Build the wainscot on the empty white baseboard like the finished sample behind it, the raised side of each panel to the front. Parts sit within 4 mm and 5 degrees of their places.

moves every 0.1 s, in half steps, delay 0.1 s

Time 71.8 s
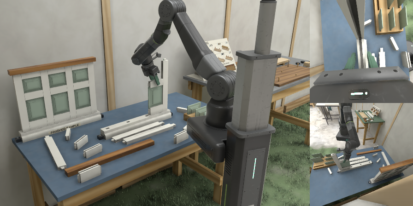C522 R501645702533590527563500422035e520531629

R487446484499490502500
R474464467498474503500
R460484453495460504514
R451500444495450504500
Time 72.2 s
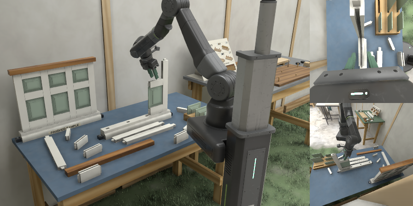C522 R498635698529591529570501428035e524525622

R449512440494442505500
R449518440492438504500
R450520443490436503500
R453522445490436503500
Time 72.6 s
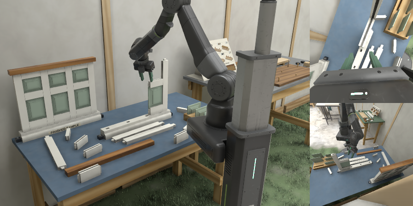C522 R486637685513593534593500464049e524521614

R457522446489436502500
R459522447490436500500
R459522450491436499500
R461522451491436499500
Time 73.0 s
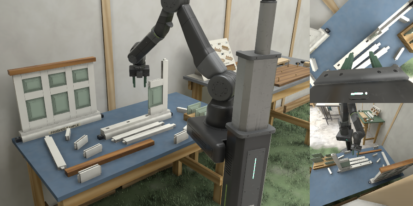C522 R476642674496596529599500512049e522520610

R464522450491436499500
R466524452491436496500
R466526452492434494500
R467528453493434493500
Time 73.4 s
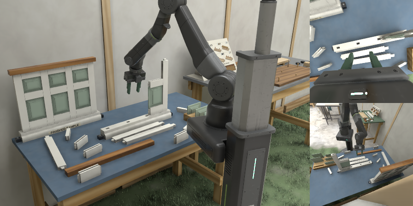C522 R467648663487597519582500557049e518522608

R468528451495436494500
R470532452495436494500
R470534455496436492500
R470536455497436490500
